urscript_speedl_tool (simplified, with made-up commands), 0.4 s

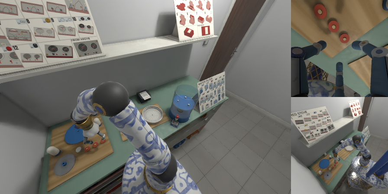R -325 648 286, 0 100 0, 64 0 77, 63, tips 0 -41 147, 34 19 146, -34 20 147. Base. Camera 1623, 0 69 73, 100 0 0

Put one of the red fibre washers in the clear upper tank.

speedl(in_tool([0.064, -0.125, 0.049, 0.00, -0.01, -0.23]), a=5)
rq_move(166)
set_thumb([0.000, 0.015, 0.000])
set_index([-0.011, -0.006, 0.000])
set_middle([0.011, -0.006, 0.000])
set_base([0.000, 0.000, 0.000])
